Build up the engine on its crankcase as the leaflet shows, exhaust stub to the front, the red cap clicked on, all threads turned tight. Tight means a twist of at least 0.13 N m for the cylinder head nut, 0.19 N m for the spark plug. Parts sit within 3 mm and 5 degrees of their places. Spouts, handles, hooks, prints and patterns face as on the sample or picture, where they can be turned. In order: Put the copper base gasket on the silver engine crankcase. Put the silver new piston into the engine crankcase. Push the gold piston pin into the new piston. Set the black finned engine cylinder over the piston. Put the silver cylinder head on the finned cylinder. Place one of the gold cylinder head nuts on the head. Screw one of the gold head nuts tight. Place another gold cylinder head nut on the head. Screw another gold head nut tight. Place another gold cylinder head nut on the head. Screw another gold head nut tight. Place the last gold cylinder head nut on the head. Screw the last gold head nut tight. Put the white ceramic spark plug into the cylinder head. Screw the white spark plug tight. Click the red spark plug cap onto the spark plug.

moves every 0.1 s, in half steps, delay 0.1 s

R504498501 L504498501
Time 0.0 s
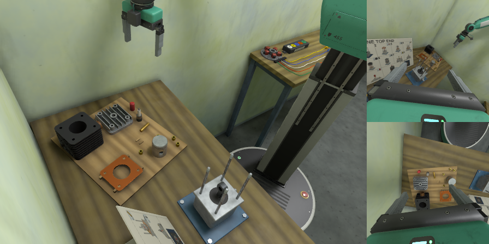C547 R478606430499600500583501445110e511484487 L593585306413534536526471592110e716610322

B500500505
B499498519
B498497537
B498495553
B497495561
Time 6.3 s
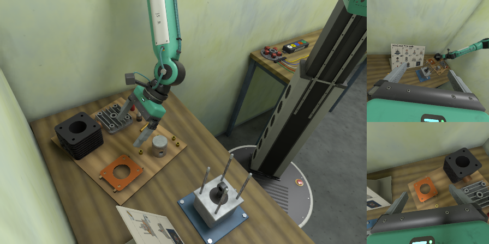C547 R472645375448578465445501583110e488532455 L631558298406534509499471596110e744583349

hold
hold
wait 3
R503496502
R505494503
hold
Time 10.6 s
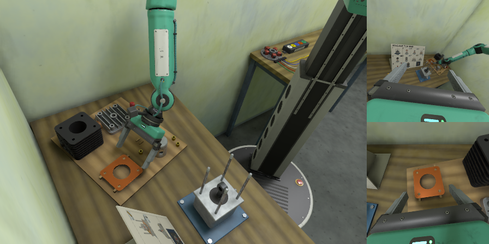C547 R474672372459577450423500563110e494550448 L631558298406534509499471596110e744583349

R487524484
R482532478
R482532478
R486526480499502502500
R490518486
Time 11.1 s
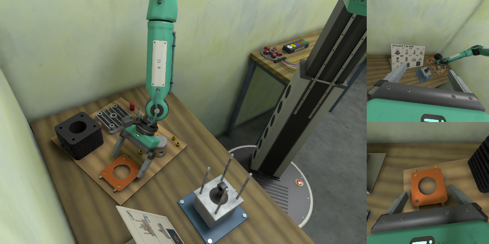C547 R470679368459577450423500563110e497557444 L631558298406534509498471596110e744583349

hold
hold
R501498503
R501498503500500500487
R502498501
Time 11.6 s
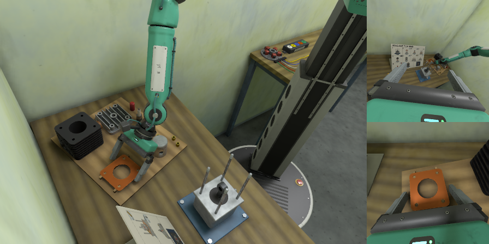C547 R468681366458576450423500564106e498560442 L631558298406534509499471596110e744583349

hold
R502498501500500500497
hold
hold
R506478500500500500509
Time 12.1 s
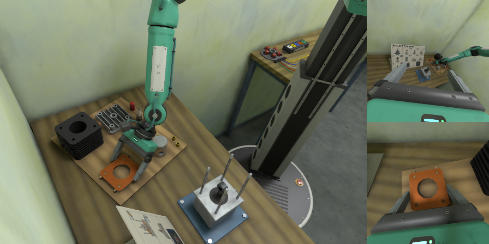C547 R468681366459576451423500564099e498560442 L631558298406534509499471596110e744583349

R513456500
R524436498500502500500
R537428497
R553422494500504500500
R567420493500506500500
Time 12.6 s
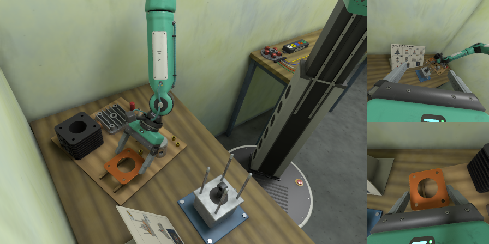C547 R474668366458577451424500565099e494551445 L631558298406534509499471596110e744583349

R574420491500506500500
R576422490500508500500
R581424490500510500500
R583426491500510500500
R583428491500510500500
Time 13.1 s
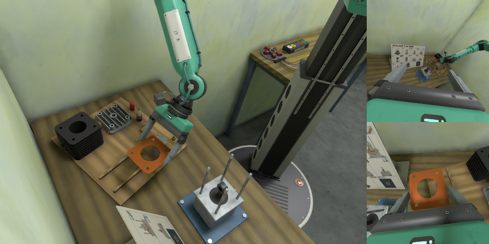C547 R496646363454577455430500571099e490540448 L631558298406534509499471596110e744583349

R583430491500512500500
R585434489500512500500e502510473
R588436488499510502500
R590438487499510502500
R590440489500510500500
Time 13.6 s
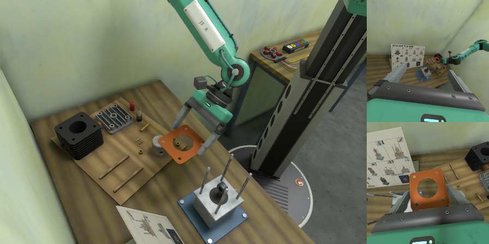C547 R519628360449576460438499578099e491543442 L631558298406534509499471596110e744583349

R592448488500508500500
R592458488499506502500
R581476490
R565494492500504500500
R546510496
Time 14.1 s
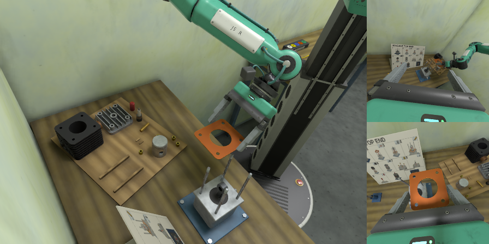C547 R540620357447576463442499581099e496555430 L631558298406534509499471596110e744583349

R531516497
R520516499498500499500
R513512500
R508508501
R506504502
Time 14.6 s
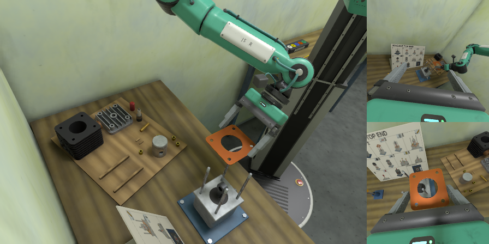C547 R545624356447576463443500582099e499560427 L631558298406534509499471596110e744583349

hold
hold
hold
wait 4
R500502483499502502500
R497504463
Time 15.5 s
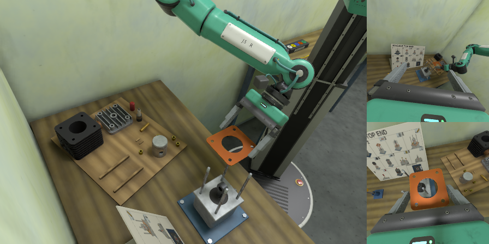C547 R546624355447576463443500582099e500561425 L631558298406534509499471596110e744583349

R494504447e510502461
R494504442
R494504447
R495506456499500502500
R497508473
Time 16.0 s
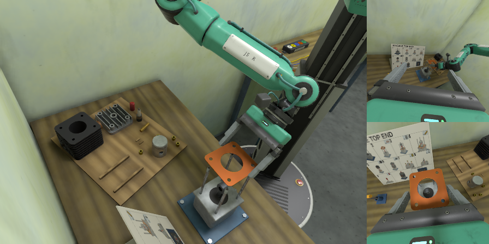C547 R544626342446576463443499582099e502562418 L631558298406534509499471596110e744583349

R500512489
R501512498
R501510503
R501508503
R501508503
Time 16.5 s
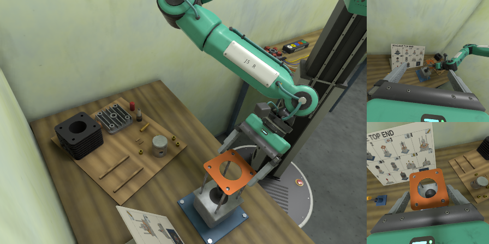C547 R544629339445575463443499582099e504564416 L631558298406534509499471596110e744583349

R502510501
R501508503
R501504503
hold
hold
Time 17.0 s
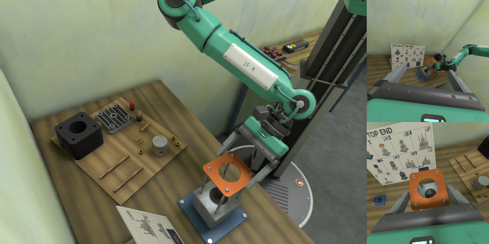C547 R544631339445575463443499582099e505564416 L631558298406534509499471596110e744583349

hold
R501520503
R501542503
R501556503
R502560501498500499500
R501564503
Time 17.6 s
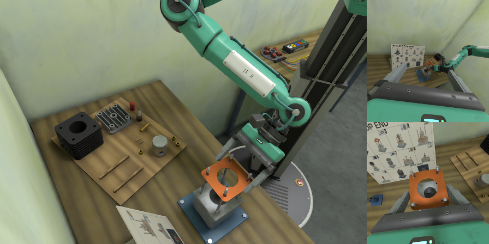C547 R543639339445575463443499582099e507567416 L631558298406534509499471596110e744583349

R501564503
R501562503
R501556503
R501542503
R501530503
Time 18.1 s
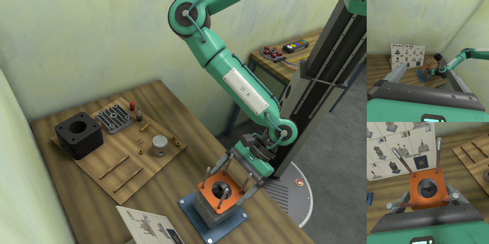C547 R543656339446575463443500582099e512574416 L631558298406534509499471596110e744583349

R501522503
R501516503
hold
hold
hold
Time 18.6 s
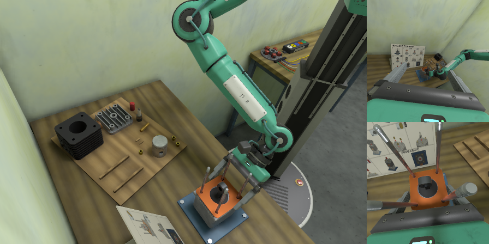C547 R544662339445575463443500582099e514576416 L631558298406534509499471596110e744583349

R501500503500500500510
hold
R501498503
hold
hold
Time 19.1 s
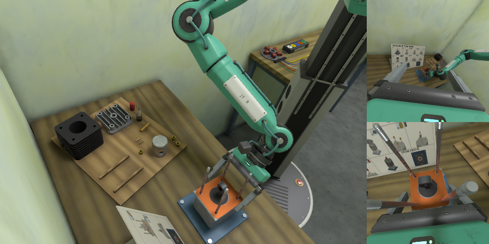C547 R544662339445575463443500582109e514576416 L631558298406534509499471596110e744583349

hold
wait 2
R512482509
R522462517
R525448520e488486498
R522442517
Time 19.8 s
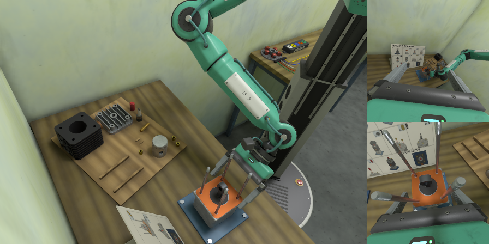C547 R546658340446575463443500582109e514575416 L631558298406534509499471596110e744583349

R520438514
R518436513
R515436512 L501498503
R511434511
R509434510500502500500
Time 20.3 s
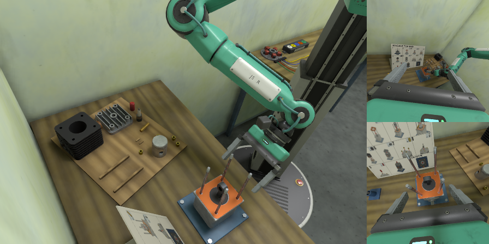C547 R551642344446575463443500582109e510571416 L631558298406534509499471596110e744583349

R505436510501504498500
R496442511498506495500
R485450516495510492500
R471462525494516487500
R455474534493520485500
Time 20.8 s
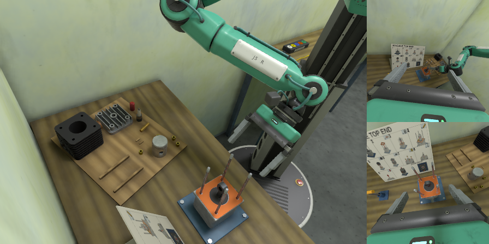C547 R551626347447577464447504585109e505566419 L631558298406534509499471596110e744583349

R437492547490530477500
R428510556487542467500
R426524560484554462500
R431532557486562458492
R437536553488566459500
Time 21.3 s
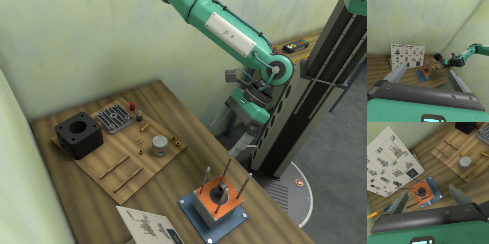C547 R533627360458586472486524596108e494552442 L631558298406534509499471596110e744583349

R441536548490568460491e481450551
R446538546493570461500e485456539
R449540545496572464491e489462534
R448544547497572467500
R445548550501572468494
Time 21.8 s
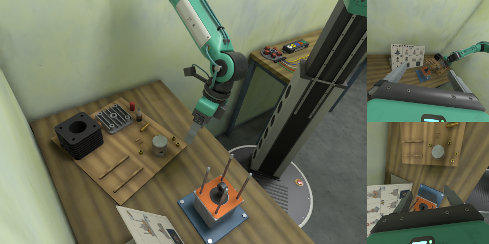C547 R518638373478596486555524580083e491541454 L631558298406534509499471596110e744583349

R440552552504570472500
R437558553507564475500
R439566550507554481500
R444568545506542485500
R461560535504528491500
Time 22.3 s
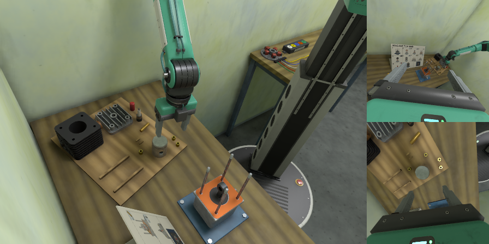C547 R501654386496600498593505536077e491540457 L631558298406534509499471596110e744583349

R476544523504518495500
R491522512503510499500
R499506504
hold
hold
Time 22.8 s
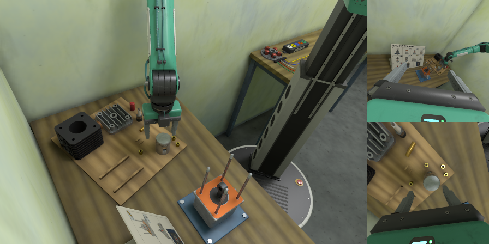C547 R496662390500600500597500525077e492543457 L631558298406534509499471596110e744583349

hold
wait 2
R508492507500486500500
R514488514500472500500
R517490517500456500500
R517494517500444500500
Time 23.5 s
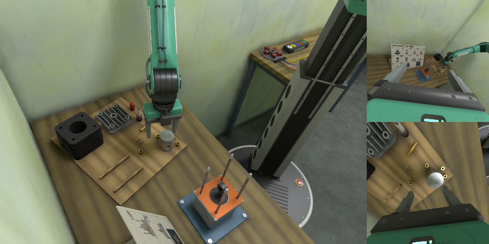C547 R498661391500600500593500538077e491541458 L631558298406534509499471596110e744583349

R515496516500438500500
R517500517500440500500
R515504516500454500500
R512506513500468500500
R510504508500484500500
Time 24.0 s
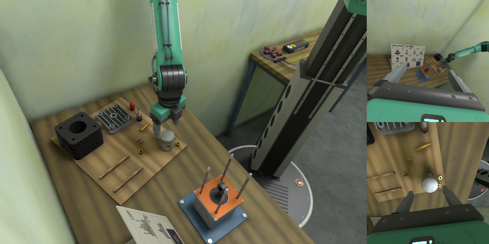C547 R501661395499600500564500577077e491539459 L631558298406534509499471596110e744583349

hold
hold
R502498501500500500500
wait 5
R503496499502512501500
R504494495507528503500
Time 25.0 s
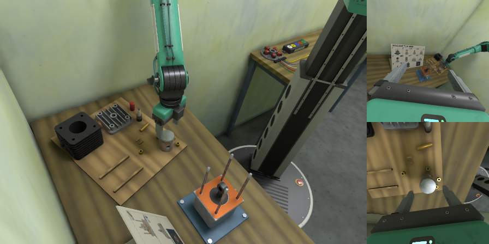C547 R502662396499600501561500579077e491540458 L631558298406534509499471596110e744583349

R504496495512542507500
R504498495515552510500
R503498497515558512500
R504500495515556512500
R503502497511544511500
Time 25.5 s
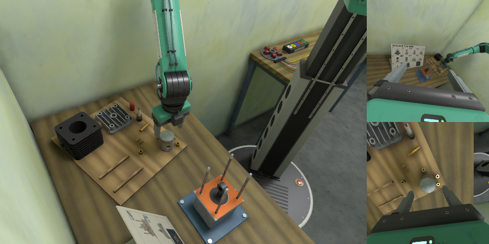C547 R502662394496599511586498551077e492545456 L631558298406534509499471596110e744583349

R504502495508530507500
R503500499505516504500
hold
R501498503
hold
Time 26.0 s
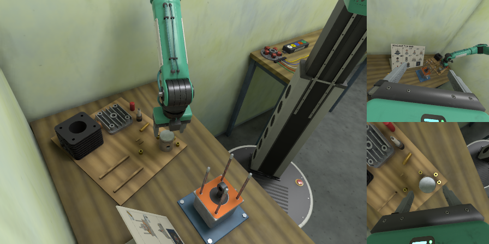C547 R503662393494598519596500528077e494549453 L631558298406534509499471596110e744583349

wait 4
R500514504499500502495
R499530508499500502492
R500540511
R499538508
R499534508
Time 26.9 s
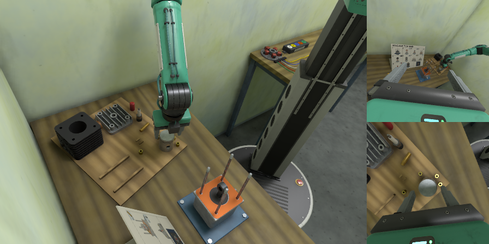C547 R502668394494598519596501528069e495552453 L631558298406534509499471596110e744583349

R500528506e506516489
R500516504
hold
hold
R502498501499500502480
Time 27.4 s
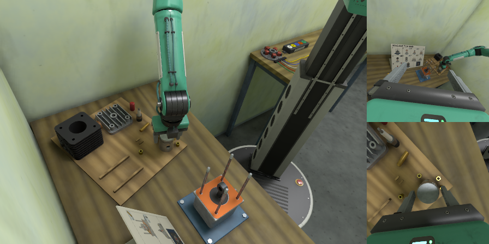C547 R502674396494598519596501528069e497555451 L631558298406534509499471596110e744583349

hold
hold
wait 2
R501496503500500500494
hold
hold
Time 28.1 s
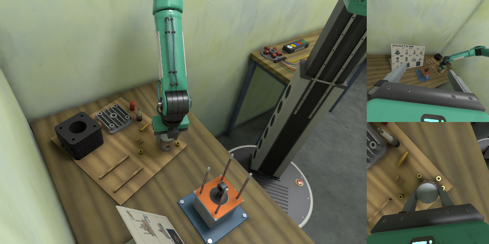C547 R502674396493598519596502528053e496555451 L631558298406534509499471596110e744583349

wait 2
R505476498500496500500
R509454493501490498500
R516436480499480497500
R526428465497466497500
R535424451496448494500
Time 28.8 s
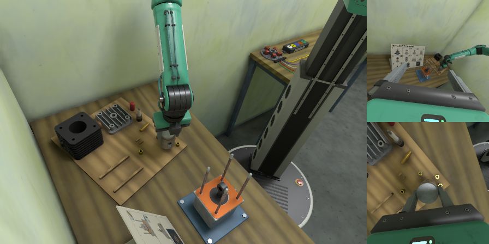C547 R503667394493598518594501535053e494551452 L631558298406534509499471596110e744583349

R543426442494432493500
R543436442493422495500
R540444445493418495500
R537452448494418498500
R536454450496418500500
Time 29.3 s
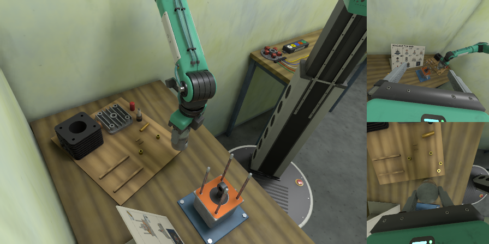C547 R514648378489599506549500587053e492546448 L631558298406534509499471596110e744583349

R537456448497418503500
R539454446497418503500
R544452440498418506500
R548448435497422507500
R548450435497434507500e505508448
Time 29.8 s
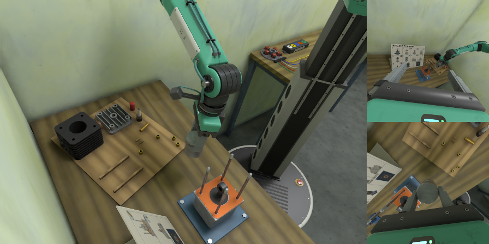C547 R524637362485599494476502597053e492547440 L631558298406534509499471596110e744583349

R543456442498452506500
R534468455499470504500
R525478469499482504500
R516486480499488504500
R513490488499492502500
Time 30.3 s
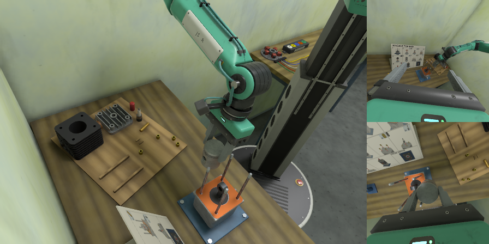C547 R533628350483598488445501584053e493549431 L631558298406534509499471596110e744583349

R509494493
R506494496500498500500
hold
R502496501
hold
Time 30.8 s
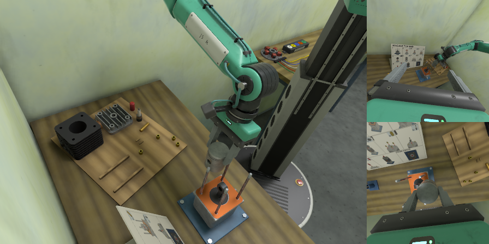C547 R534628348484598487443501582053e494549430 L631558298406534509499471596110e744583349

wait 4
R515502484
R528508466
R536514456499502502500
R535520458
R525528473
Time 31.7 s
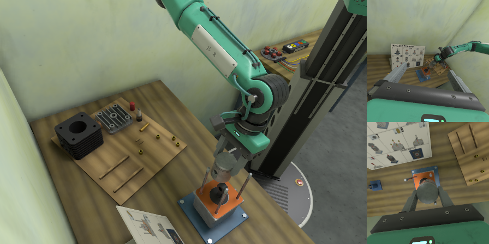C547 R540631339483598487443501582053e498556421 L631558298406534509498471596110e744583349

R512534490
R504536501
R501532503
R502528501
R502528501
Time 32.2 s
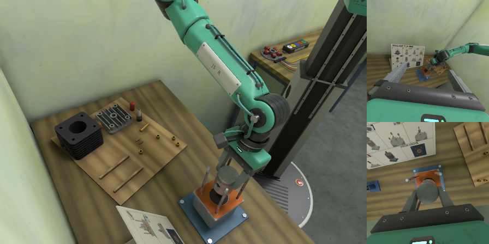C547 R541641338483598487443501582053e501560419 L631558298406534509499471596110e744583349

R501528503
R500526504
R501520503
R501514503
R502510501
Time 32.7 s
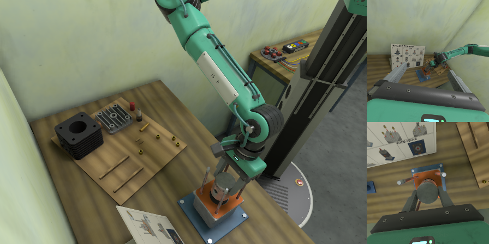C547 R541648338483598487443501582053e503563419 L631558298406534509499471596110e744583349

R502508501
R502504501
hold
hold
R501500503500500500512
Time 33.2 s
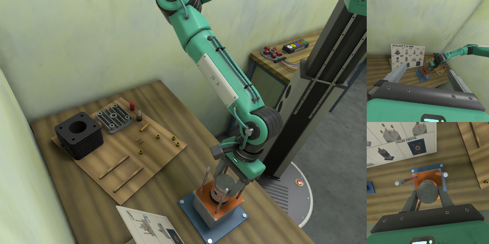C547 R541649337483598487443501582053e504564418 L631558298406534509499471596110e744583349

R501498503
hold
hold
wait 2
R505476504
R508454507
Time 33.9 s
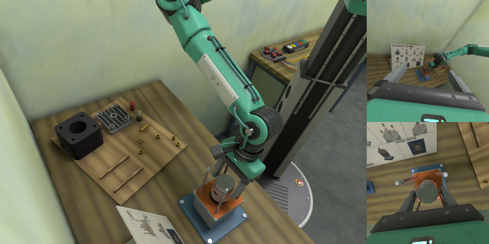C547 R541649338483598487443501582065e504563418 L631558298406534509499471596110e744583349

R506438507
R504434506
R500434506500502500500
R495440513501506498500
R481448527501514496500
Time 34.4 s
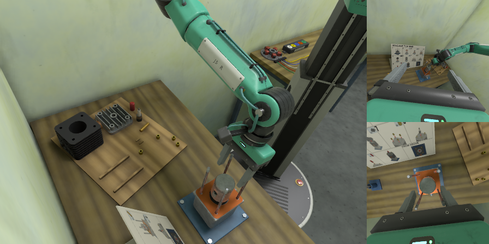C547 R542632339483598487444501583065e499557421 L631558298406534509499471596110e744583349

R470458544502522494493
R454472560503532493500
R440488567504542489492
R431508570507554488500
R428522571509564488492
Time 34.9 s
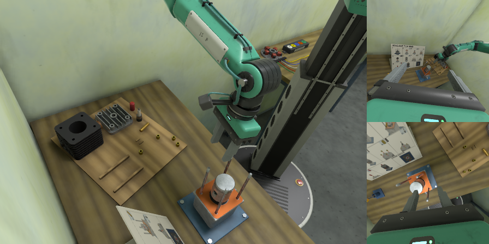C547 R531625352487599494470502595050e492547436 L631558298406534509499471596110e744583349

R432532568511572487500
R435534563513578488494
R442534557514580492500
R448532553517580496500e496488518
R451532550519578496500
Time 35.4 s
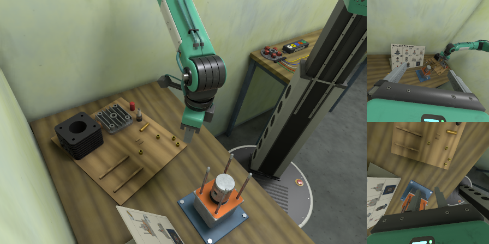C547 R515633368498600508530493595036e490542445 L631558298406534509499471596110e744583349

R453532546520578499500
R454536547523578502500
R454536547525578503500
R454538549526576505500
R450540547526576510500
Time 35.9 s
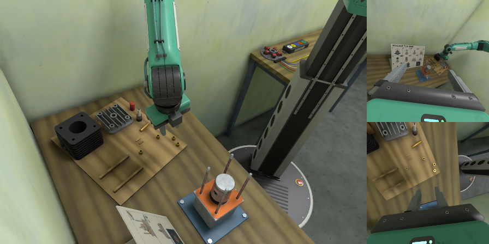C547 R500644381512596525588478542036e491544448 L631558298406534509499471596110e744583349

R446546552530574511500
R445550556532572512500
R442556557531564514500
R441560559529556515500
R443566560524548515500
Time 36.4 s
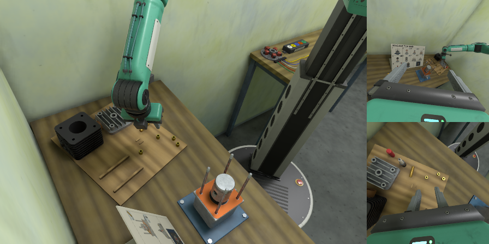C547 R485658395523589540596486475036e495553444 L631558298406534509498471596110e744583349

R450566558520540514500
R465556547515528510500
R479542533511516506500
R491522518
hold
